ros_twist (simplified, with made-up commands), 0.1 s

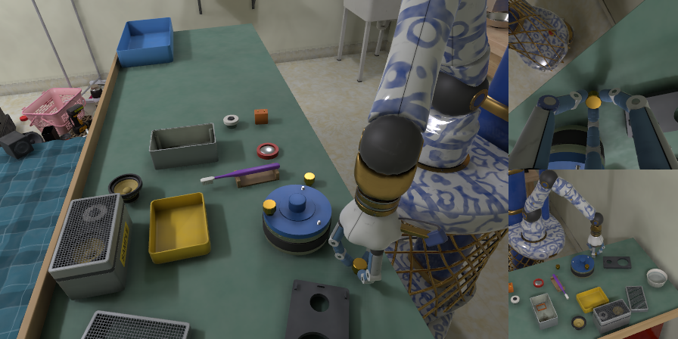R 416 212 906, 0 1 -100, 97 23 0, 20, tips 0 -18 147, 16 9 146, -15 9 146. Base. Camera 684 469 1413, -24 -72 -65, -94 35 -4

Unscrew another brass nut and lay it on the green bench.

twist: {linear: {x: 0.000, y: 0.001, z: 0.024}, angular: {x: 0.00, y: 0.00, z: -0.17}}
gripper: {position: 0.023}
thumb: {thumb_x: 0.000, thumb_y: -0.018, thumb_z: 0.005}
index: {index_x: 0.000, index_y: 0.000, index_z: 0.000}
middle: {middle_x: -0.012, middle_y: 0.013, middle_z: 0.001}
cmd_vel: {linear: {x: 0.000, y: 0.000}, angular: {z: 0.00}}
